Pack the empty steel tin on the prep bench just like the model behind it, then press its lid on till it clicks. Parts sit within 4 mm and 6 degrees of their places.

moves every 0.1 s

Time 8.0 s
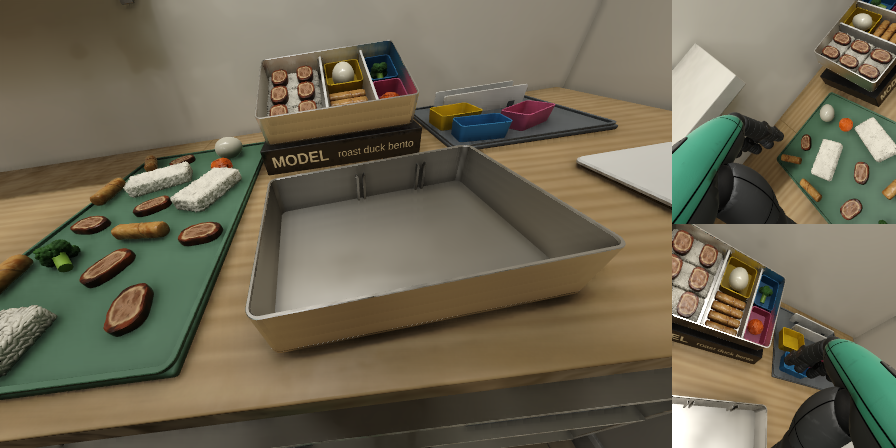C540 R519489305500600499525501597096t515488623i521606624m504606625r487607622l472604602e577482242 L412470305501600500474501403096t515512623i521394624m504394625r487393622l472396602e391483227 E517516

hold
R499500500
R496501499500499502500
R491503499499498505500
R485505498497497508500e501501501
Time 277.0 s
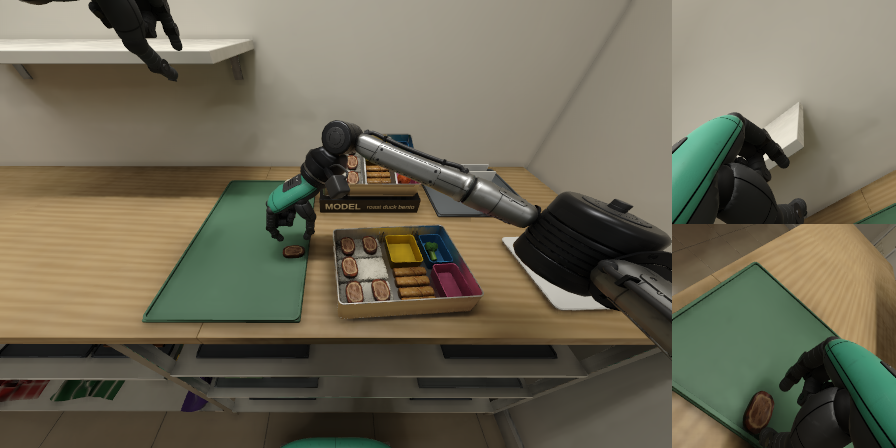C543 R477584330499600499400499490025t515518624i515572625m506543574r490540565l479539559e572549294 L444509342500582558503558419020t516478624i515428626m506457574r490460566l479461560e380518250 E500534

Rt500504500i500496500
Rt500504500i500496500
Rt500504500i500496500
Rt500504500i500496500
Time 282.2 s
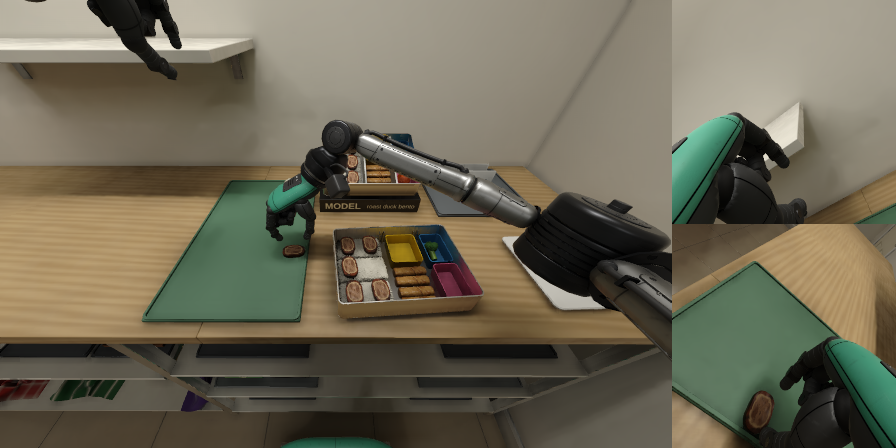C543 R477584330499600499400499491026t515518624i515574626m506544571r491540564l478539558e572549294 L444509342500582558503558419020t516478624i515428626m506457574r490460566l479461560e380518250 E500534

Rt500504500m500500503
Rt500504500i500495500
Rt500504500i500494500
Rt500504500i500494500
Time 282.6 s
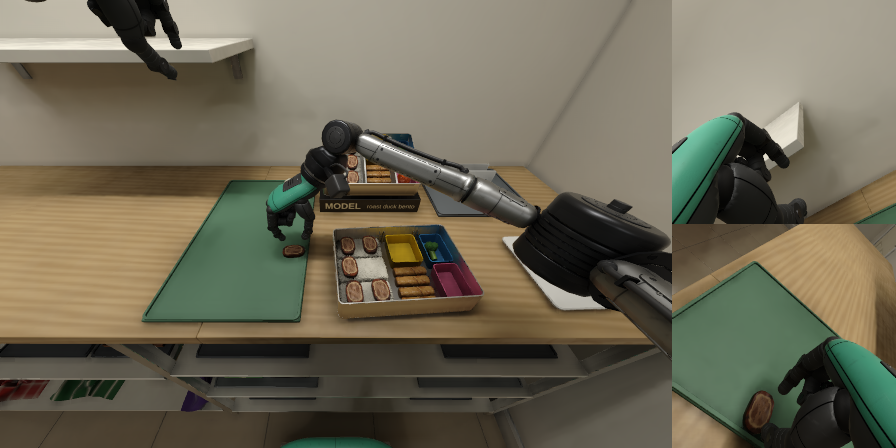C543 R477584330499600499400499491019t515522624i515568626m506544574r491540566l478539559e572549294 L444509342500582558503558419020t516478624i515428626m506457574r490460566l479461560e380518250 E500534

Rt499504500i500494500
R500497500t500504500i501494500
R500493500t500505500i501494500
R500489500t500505500i501494500
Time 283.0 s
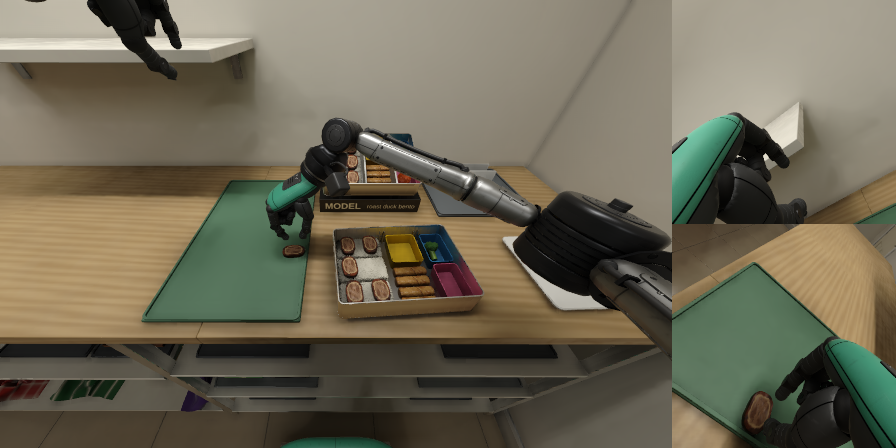C543 R477583330499600499400499491010t515527624i516560626m506544574r491540566l478539559e572549294 L444509342500582558503558419020t516478624i515428626m506457574r490460566l479461560e380518249 E500534

R500487499t500502500i500498500
R498489500t500495500i499511500
R496495500t500488500i499518500
R497499500500499499500t500484500i499521500
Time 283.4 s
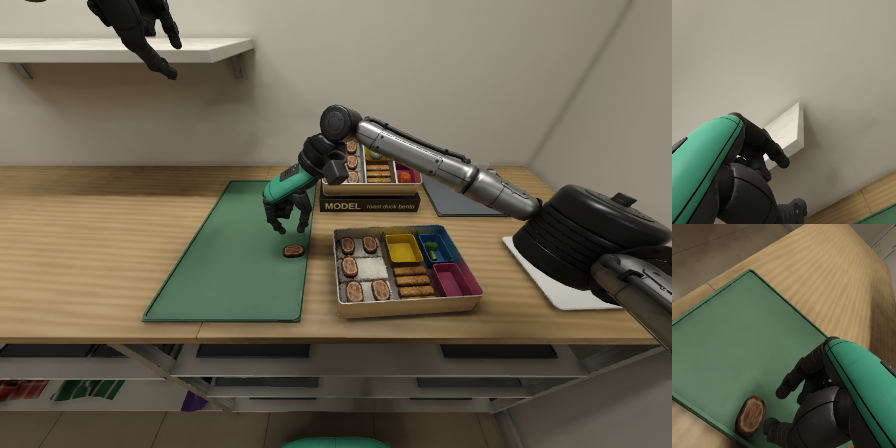C543 R476579331499600499400499490016t515525625i515567626m506544574r491540566l478539559e571547294 L444509342500582558503558419020t516478624i515428626m506457574r490460566l479461560e380518250 E500534

Rt500484500i500518500
R500500500500500500500t500489500
R500500500
hold
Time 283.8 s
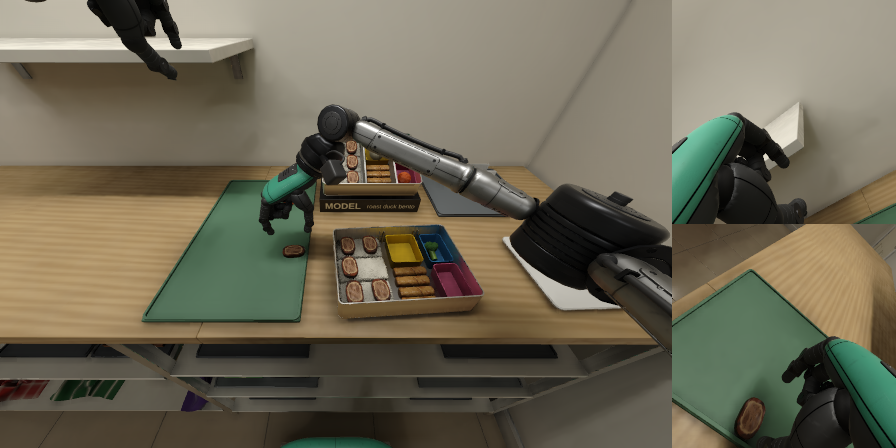C543 R476579330499600499401499490040t515509625i515584626m506544574r491540566l478539559e570547295 L444509342500582558503558419020t516478624i515428626m506457574r490460566l479461560e380518250 E500534

hold
hold
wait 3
R502506500500500501500
R504512499
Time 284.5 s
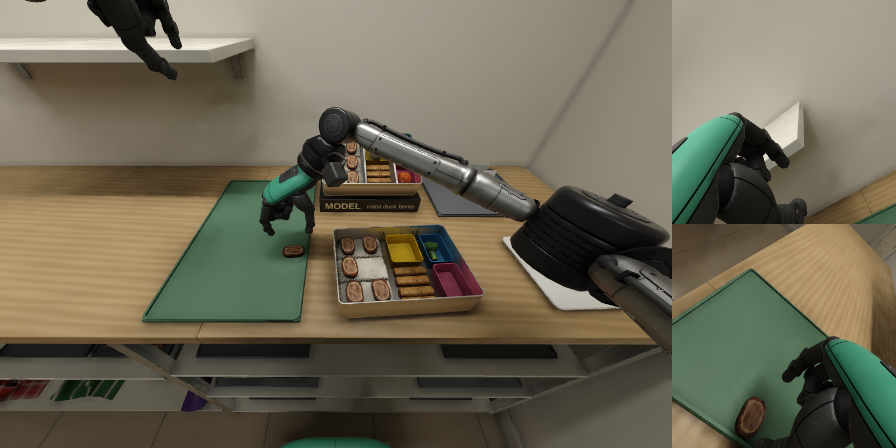C543 R476581331498600499401498490041t515508625i515585626m506544574r491540566l478539559e571547294 L444509342500582558503558419020t516478624i515428626m506457574r490460566l479461560e380518250 E500534

R504519499500500501500
R502522499
R500524500
R500523500
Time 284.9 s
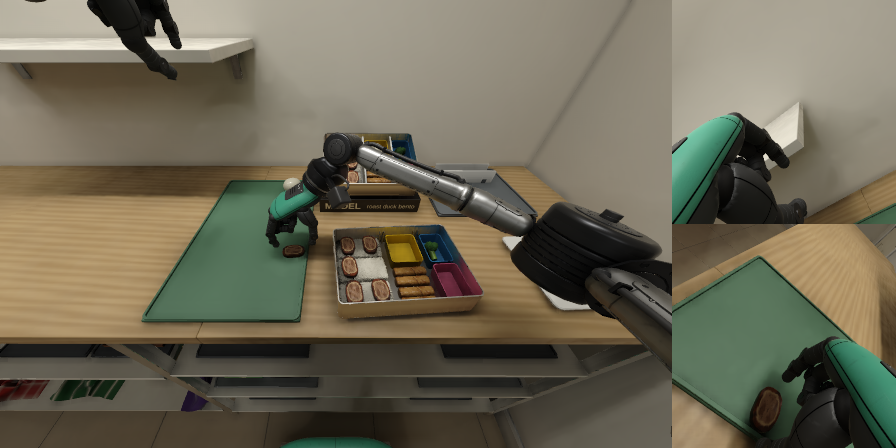C543 R477590330498600499401498490041t515508625i515585626m506544574r491540566l478539559e572552293 L444509342500582558503558419020t516478624i515428626m506457574r490460566l479461560e380518250 E500534

R500518500
R500513499
R500506500
R500502500
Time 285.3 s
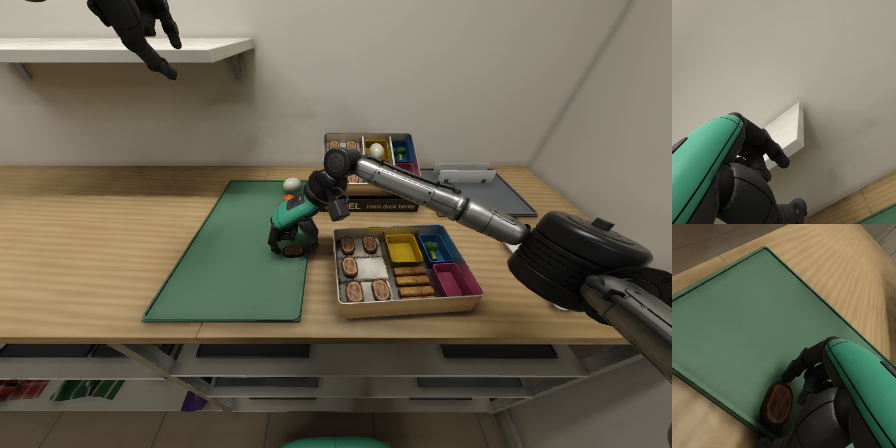C543 R477595330498600499401498490041t515508625i515585626m506544574r491540566l478539559e572555292 L444509342500582558503558419020t516478624i515428626m506457574r490460566l479461560e380518250 E500534

R500500500
hold
Rt500503500i500499500
Rt500505500i500497500
Rt500506500
hold
Rt500503500i500497500
Rt500498500
Ri500497500
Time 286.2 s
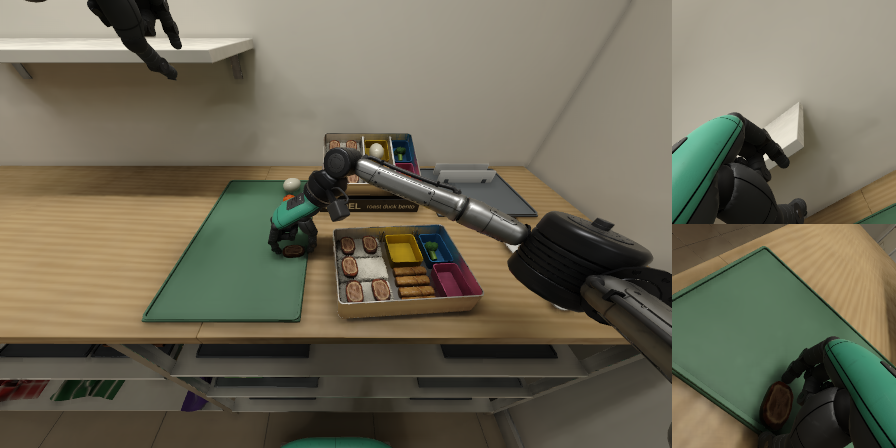C543 R477595330498600499401497490035t515513625i515583626m506544574r491540566l478539559e572555292 L444509342500582558503558419020t516478624i515428626m506457574r490460566l479461560e380518250 E500534

Ri500496500
hold
Ri500496500
Ri500495500
hold
Ri500494500
Rt500502500i500497500m500500499
Ri500498499m500500498r500500499l501500499
Rt500503500i500497499r500500498
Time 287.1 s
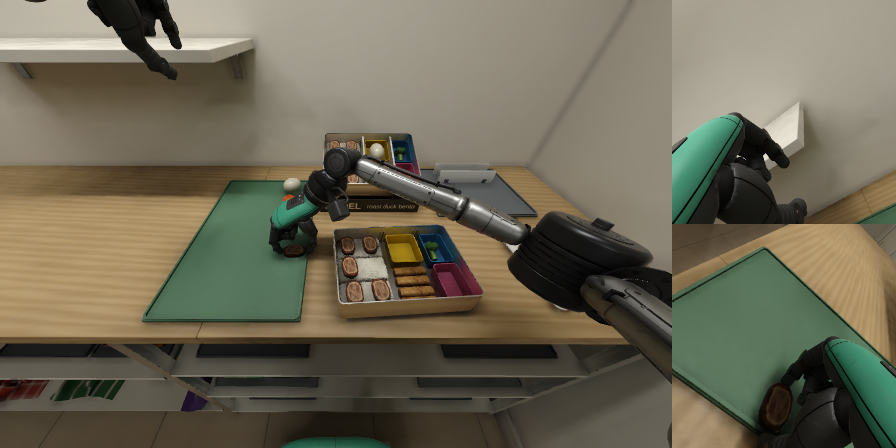C543 R477595330498600499401497490034t515513625i515579626m506544573r491540565l479539559e572555292 L444509342500582558503558419020t516478624i515428626m506457574r490460566l479461560e380518250 E500534

Rm500500498l500500498
hold
Rl500500499
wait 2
R500494500e501494502
R500487500e501490502
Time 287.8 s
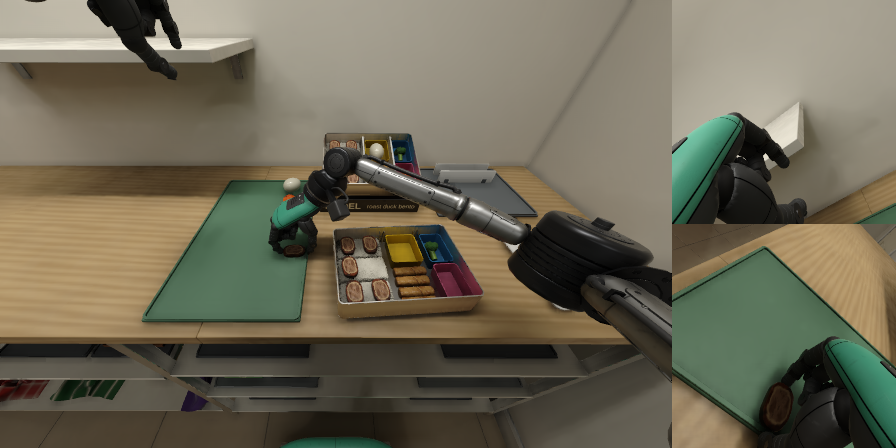C543 R477594330498600499401498490032t515514625i515579625m506544572r491540564l479539557e572554293 L444509342500582558503558419020t516478624i515428626m506457574r490460566l479461560e380518250 E500534

R500478500500500499500
R500472500t500501500i501497500
R500477499500500499500t500502500
R500488499i500498500
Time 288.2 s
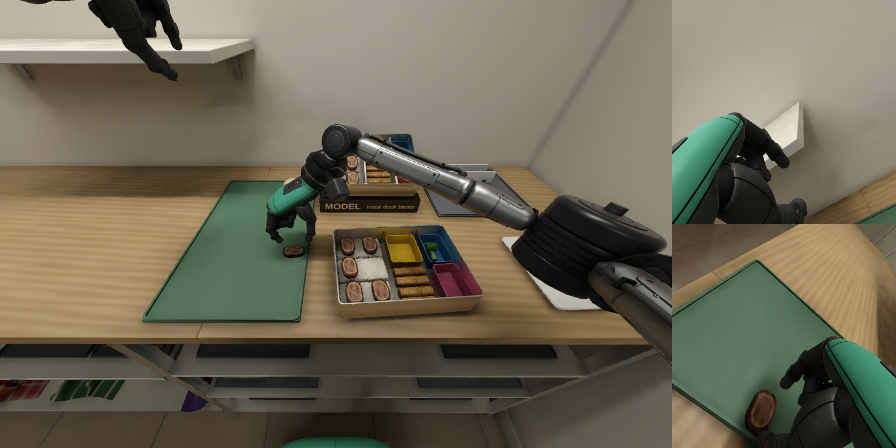C543 R477585331499600499400499490030t515515625i515575625m506544572r491540564l479539557e572550294 L444509342500582558503558419020t516478624i515428626m506457574r490460566l479461560e380518250 E500534

Rt500503500i500498500m500500503r499500502l500500502
R500499500t500505500i500496500
R500500500t500505500i500496500
Rt500505500i500496500r500500501
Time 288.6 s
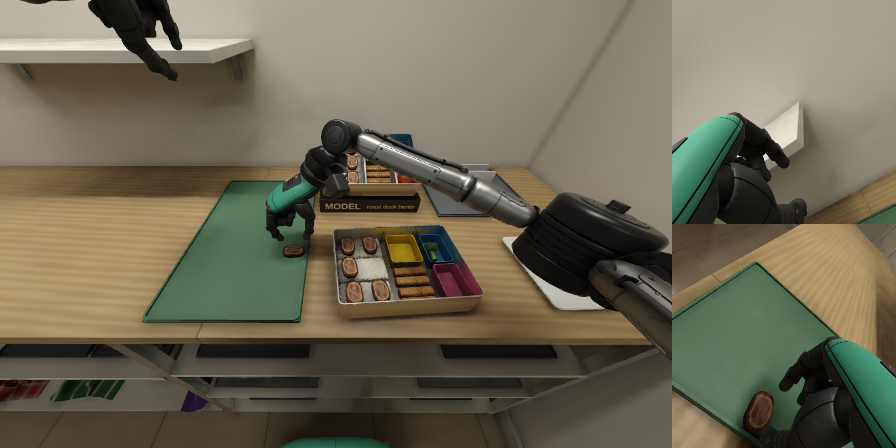C543 R477584330499600499401499490023t515520625i515572625m506544574r490540566l479539559e572549294 L444509342500582558503558419020t516478624i515428626m506457574r490460566l479461560e380518249 E500534

Rt500505500i500496500
Rt500505500i500496500
Rt500505500i500496500
R500497500t500505500i500496500
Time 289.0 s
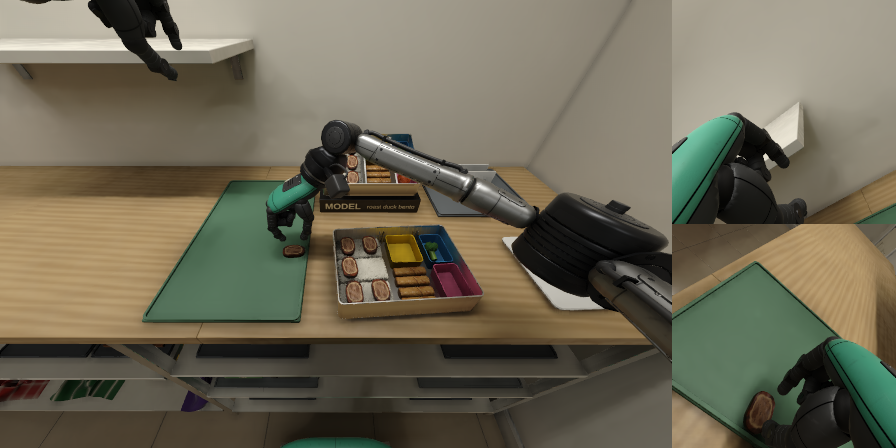C543 R477584330499600499401499490015t515525625i516567625m506544574r490540566l478539559e572549294 L444509342500582558503558419020t516478624i515428626m506457574r490460566l479461560e380518250 E500534

R500493499t500505500i500496500
R500489499t500505500i500496500
R500486500t499499500i499501500
R498489501t499492500i499509500
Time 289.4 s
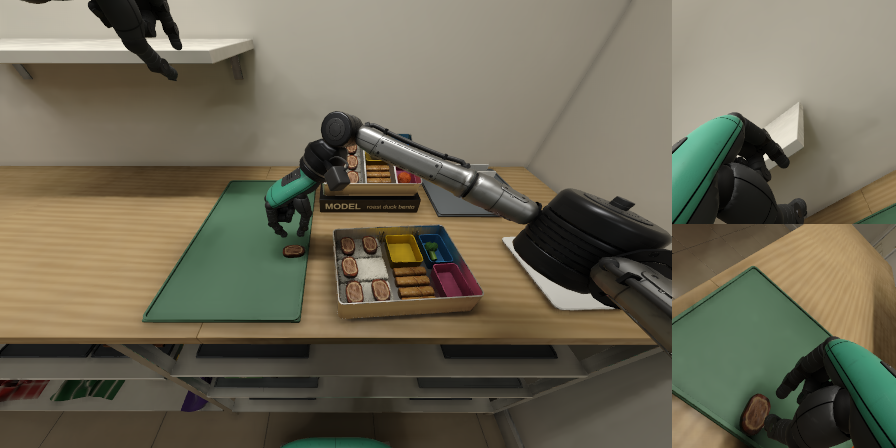C543 R477580330499600499400499490009t515530625i516563625m506544574r490540566l478539559e571548294 L444509342500582558503558419020t516478624i515428626m506457574r490460566l479461560e380518250 E500534

R496495501500501500500t500486500i500514500
Rt500483500i500518500
R499500501t500485500i500514500
hold
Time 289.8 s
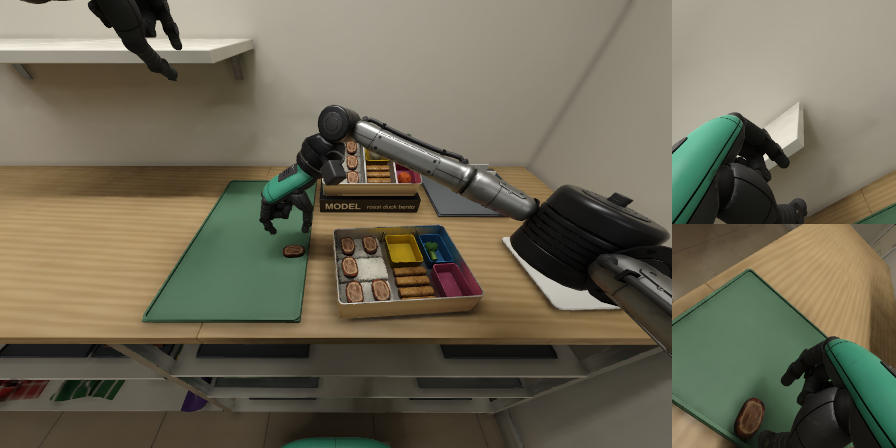C543 R476579331499600499400499491035t515513625i515582625m506544574r490540566l478539559e570547294 L444509342500582558503558419020t516478624i515428626m506457574r490460566l479461560e380518250 E500534

R500500500
hold
hold
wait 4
R502506499500501501500
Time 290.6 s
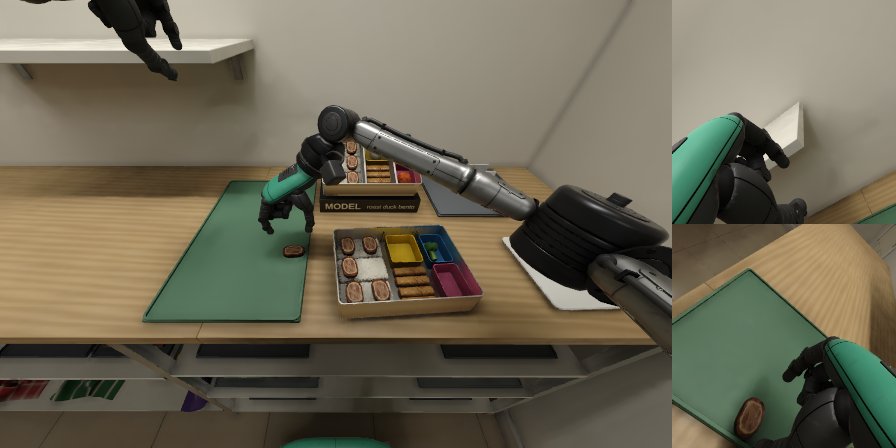C543 R476579331499600499400499491042t515508625i515585625m506544574r490540566l478539559e570547295 L444509342500582558503558419020t516478624i515428626m506457574r490460566l479461560e380518250 E500534

R504512499
R504519499500501501500
R501522499
R500525499
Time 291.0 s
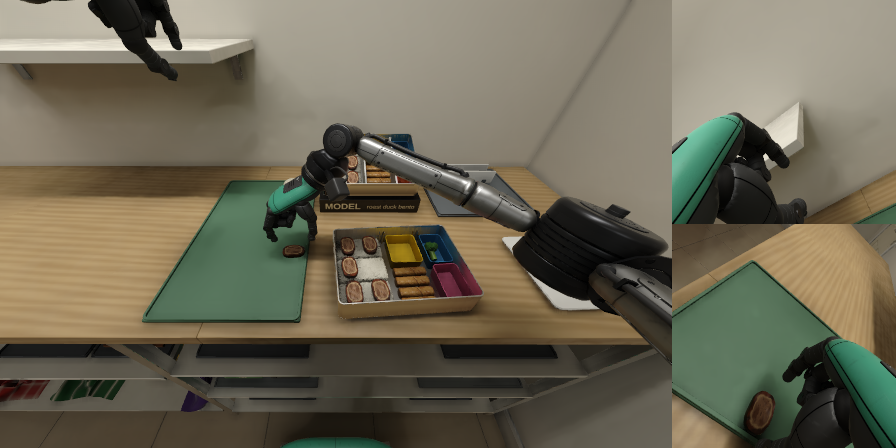C543 R477586330498600499400498492042t515508625i515585625m506544574r490540566l478539559e572551293 L444509342500582558503558419020t516478624i515428626m506457574r490460566l479461560e380518250 E500534

R500524500
R501519500
R500513500
R500506500
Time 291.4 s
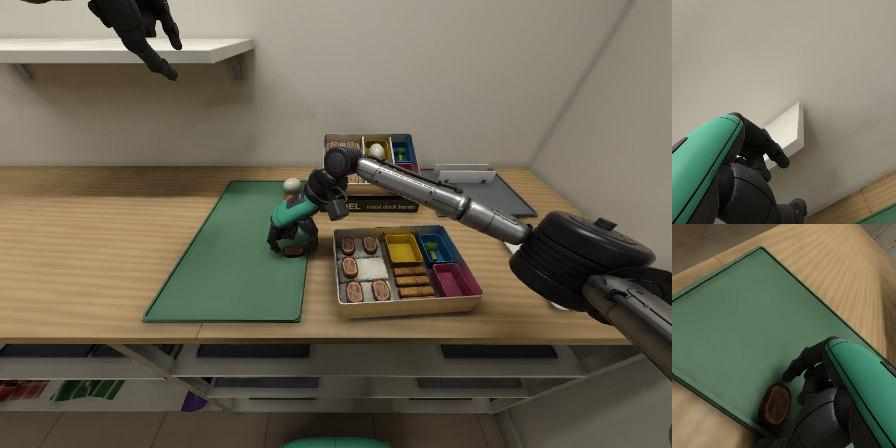C543 R477594330498600499400498492042t515508625i515585625m506544574r490540566l478539559e572555292 L444509342500582558503558419020t516478624i515428626m506457574r490460566l479461560e380518249 E500534

hold
hold
Rt500503500i500495500
hold
hold
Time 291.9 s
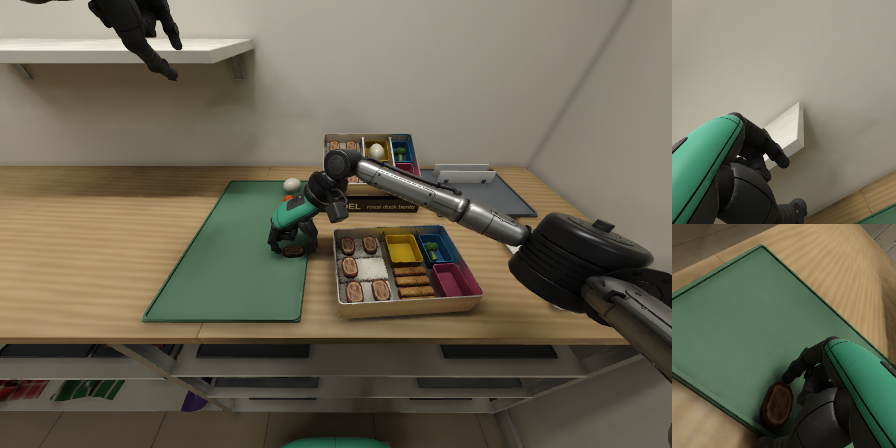C543 R477595331497600499400497492038t515510625i515582625m506544574r490540566l478539559e572555292 L444509342500582558503558419020t516478624i515428626m506457574r490460566l479461560e380518250 E500534

Rt500502500i500495500
Rt500503500i500495500
Ri500495500
Rt500503500i500495500
Rt500503500i500495500
Rt500499500i501500500
Rt501500500i501498500m500500499r500500499
Rm500500498r500500498l500500499
Rt500502500i500497500
Rm500500498l501500498
hold
Ri500497500r500501499
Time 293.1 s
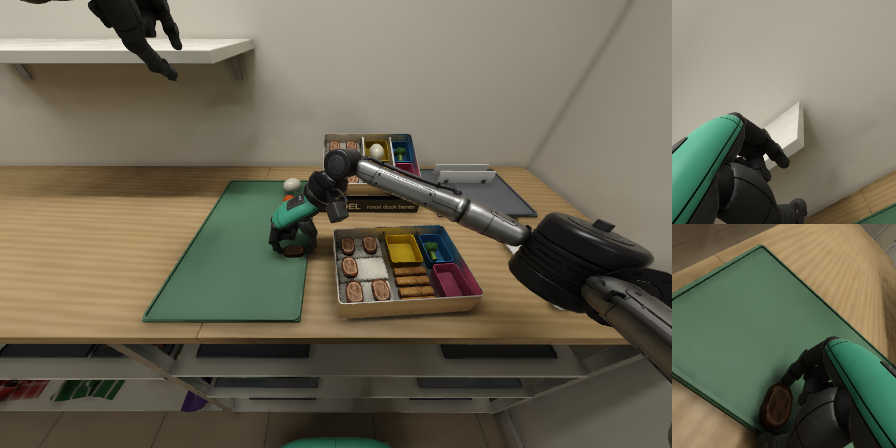C543 R477595331498600499400497492034t515513625i515579626m506544572r490540564l479539558e572555292 L444509342500582558503558419020t516478624i515428626m506457574r490460566l479461560e380518250 E500534

R500497500e501495501
R500492500
R500483500500500499500
R500476500t500502499i500496499
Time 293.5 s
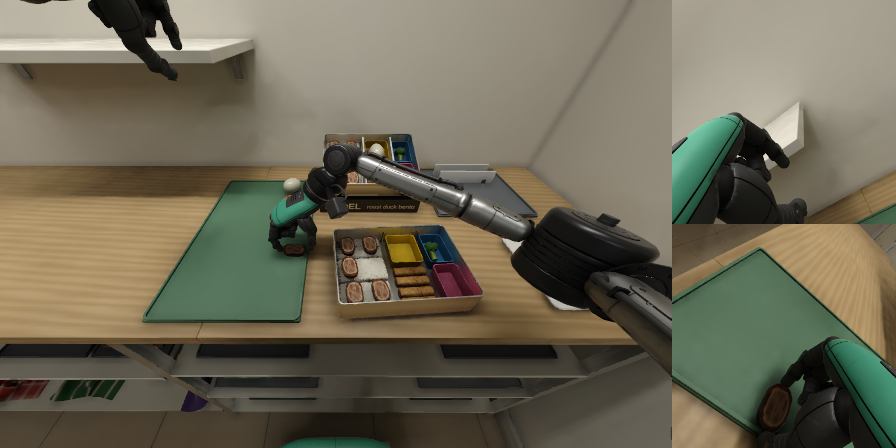C543 R477592330498600499400498492032t515514625i515578626m506544572r490541563l479539557e573553293 L444509342500582558503558419020t516478624i515428626m506457574r490460566l479461560e380518249 E500534

R500472500500500499500
R500482499t500502500i500497500
Rt500500501i500501500m500500503r500499503l500500502
Rt500505500i500496500
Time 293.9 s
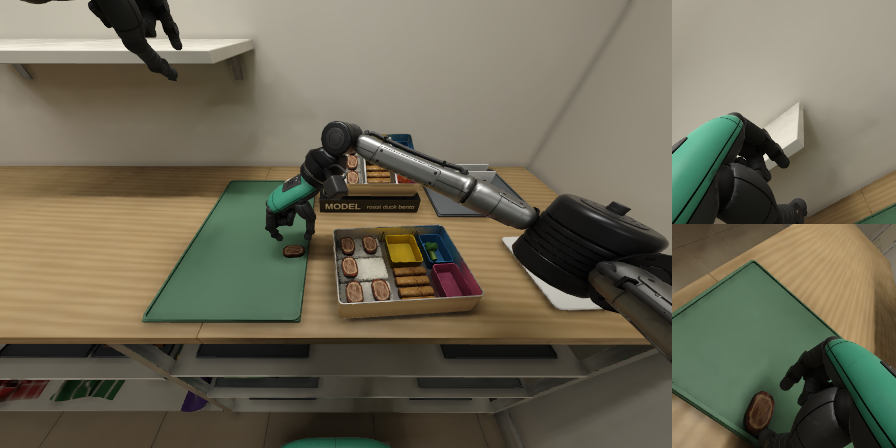C543 R477584330499600499400499492028t515516625i515574625m506544572r490540564l479539558e572550294 L444509342500582558503558419020t516478624i515428626m506457574r490460566l479461560e380518250 E500534

Rr500500502
Rt500506499
Rt500505500i500496500
hold
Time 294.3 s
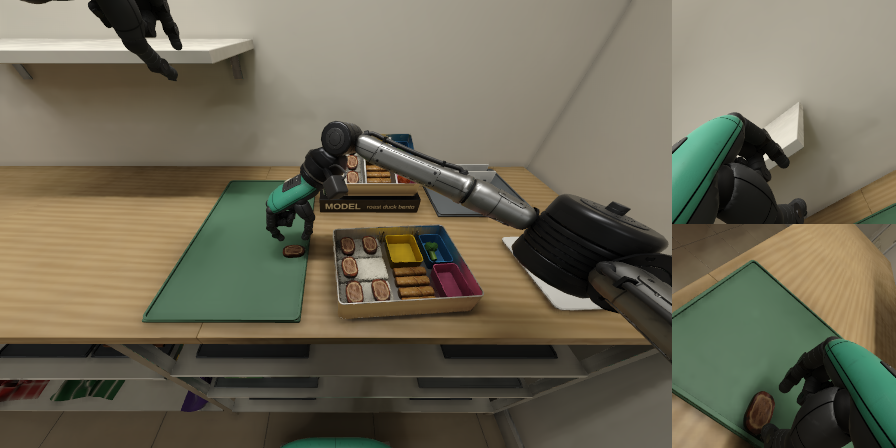C543 R477584330499600499400499492020t515522624i515570625m506544574r490540566l479539559e572550294 L444509342500582558503558419020t516478624i515428626m506457574r490460566l479461560e380518250 E500534

Rt500503500i500496500
R500498500t500504500i500496500
R500495500t500504500i500496500
R500490500t500504500i500496500
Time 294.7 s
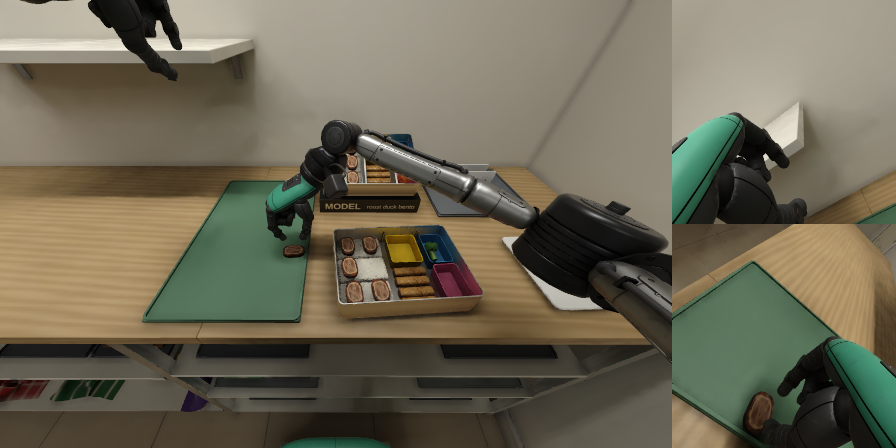C543 R477584330499600499400499492014t515526624i515566625m506544574r490540566l479539559e572549294 L444509342500582558503558419020t516478624i515428626m506457574r490460566l479461560e380518250 E500534

R500487499t499504500i500496500
R499487500t500495500i500507500
R497493501t500488500i500514500
R496498501t500482500i500519500
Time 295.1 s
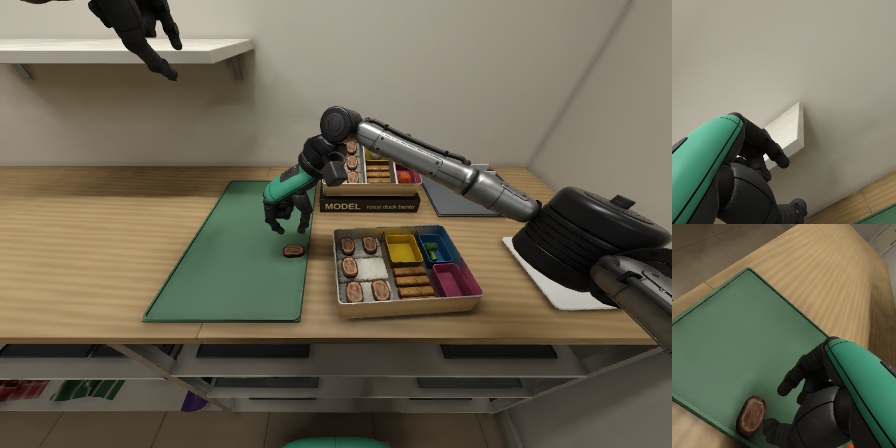C543 R476579331499600499400499492018t515524624i515570625m506544575r490540566l479539559e571547294 L444509342500582558503558419020t516478624i515428626m506457574r490460566l479461560e380518250 E500534

Rt500485500i500515500
Rt500490500
hold
hold
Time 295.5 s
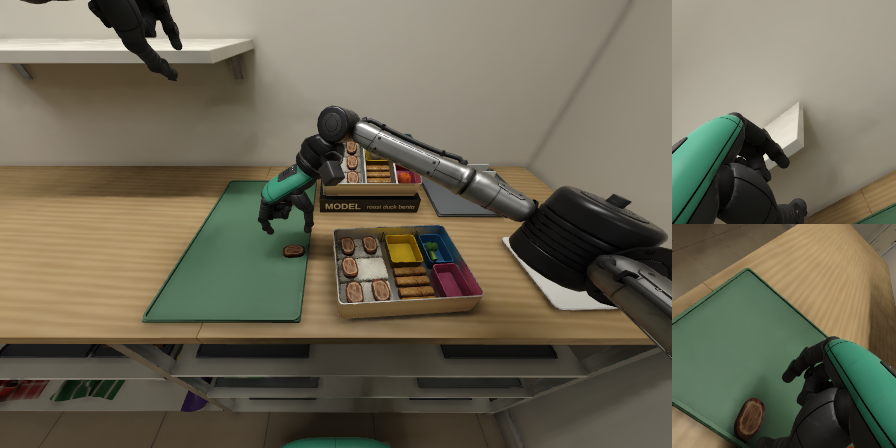C543 R476579331499600499400499492041t515509624i515585625m506544575r490540566l479539559e570547294 L444509342500582558503558419020t516478624i515428626m506457574r490460566l479461560e380518250 E500534

hold
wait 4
R503506500
R505512500500500501500
R504519500
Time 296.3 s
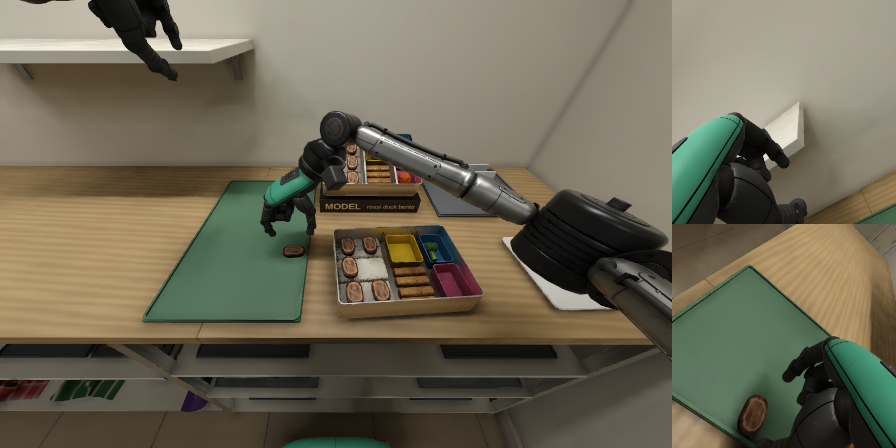C543 R477582331499600499400499492041t515508624i515585625m506544575r490540566l479539559e572549294 L444509342500582558503558419020t516478624i515428626m506457574r490460566l479461560e380518250 E500534

R501522499500500501500
R500525499
R500523500
R500519500
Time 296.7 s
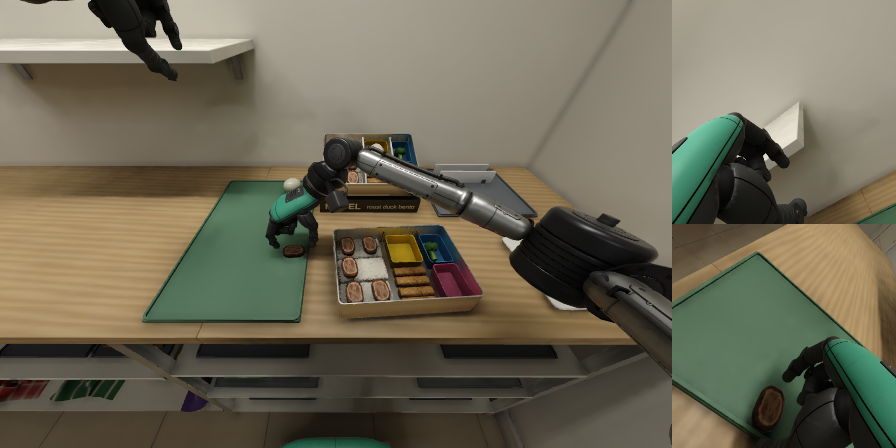C543 R477591331498600498400498492041t515508624i515585625m506544575r490540566l479539559e572554293 L444509342500582558503558419020t516478624i515428626m506457574r490460566l479461560e380518250 E500534

R500513500
hold
R500501500
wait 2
Rt500506500i500495500
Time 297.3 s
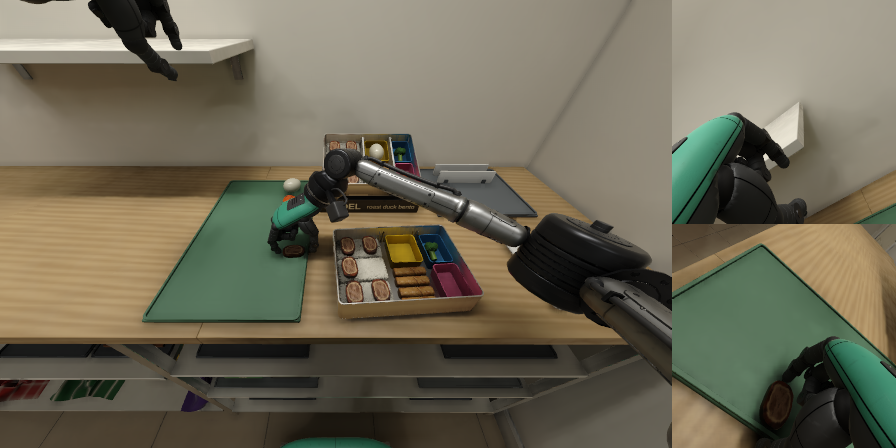C543 R477595331498600499400498492041t515508624i515585625m506544575r490540566l479539559e572556292 L444509342500582558503558419020t516478624i515428626m506457574r490460566l479461560e380518250 E500534

hold
Ri500495500
Rt500504500i500495500
Ri500495500
Rt500498500i500495500
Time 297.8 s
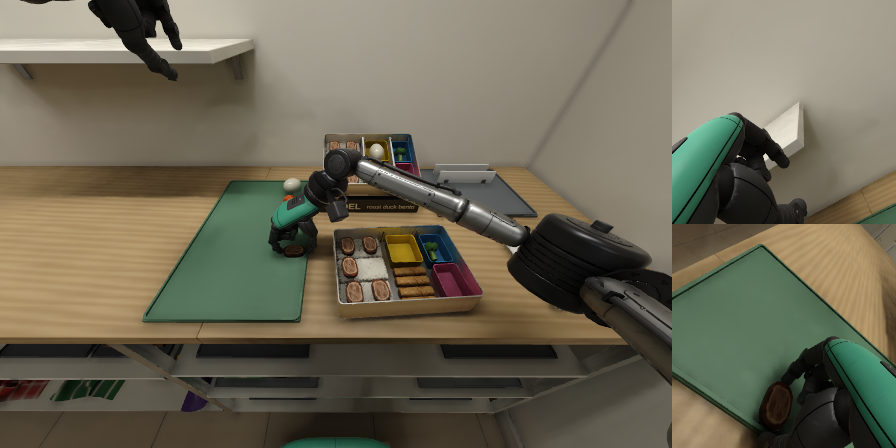C543 R477595331498600499400498492033t515514625i515580625m506544575r490540566l479539559e572556292 L444509342500582558503558419020t516478624i515428626m506457574r490460566l479461560e380518250 E500534

Rt500499500i500499500
Rt500502500i500498500m500500498r500500499
Rr500500498l500500499
Rm500500498
Ri500497500m500500498l500500498
hold
Rr500500499
R500497500
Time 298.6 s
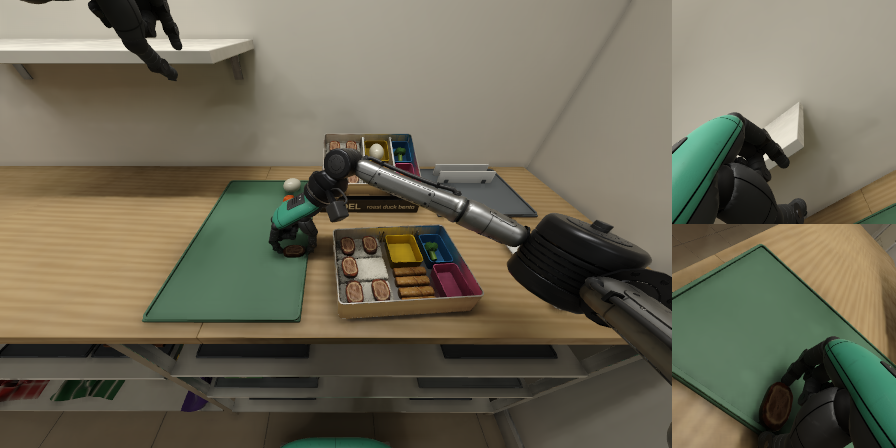C543 R477595331498600499400498492033t515514625i515579625m506544571r490540564l478539557e572556292 L444509342500582558503558419020t516478624i515428626m506457574r490460566l479461560e380518250 E500534

R500492500e501492502
R500483500
R500476500500500499500t500502500i500497500
R500477499
